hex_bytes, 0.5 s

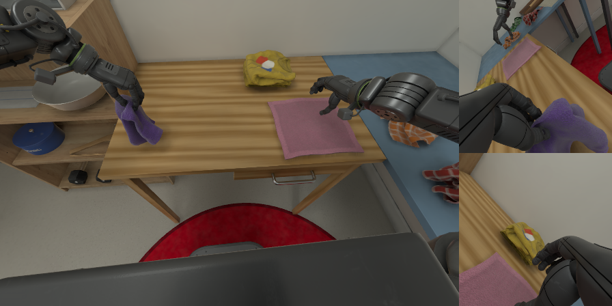R 257 353 403, -11 94 33, -27 -35 90, 55, tips 13 5 104, 17 73 105, 4 73 105, -10 73 102, -23 74 92. L -261 332 364, -5 100 0, -99 -5 -10, 3, tips 16 -31 105, 19 -47 106, 3 -46 105, -10 -41 101, -23 -42 92. Base. Head -6 57. Camera 1264, 0 84 54, 100 0 0

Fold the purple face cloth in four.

80080080080080080052580080080080080080080080080080080080080080080082C93D8197E48027E4FFF800800800800800800800800800800800800800800800800800800800800
